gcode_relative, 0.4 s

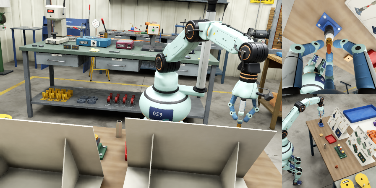R 517 367 188, 0 1 -100, 31 -95 -1, 24, tips 0 -21 146, 18 9 146, -16 10 146. Base. Camera 1483 193 561, -93 -21 -32, -24 97 6

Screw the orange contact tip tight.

G91 G1 X0.0 Y0.0 Z0.0 A0.0 B0.0 C0.0 S22.7
M100 (thumb) 0.0 6.8 0.7
M100 (index) -5.5 -2.2 0.1
M100 (middle) 5.7 -4.0 0.7
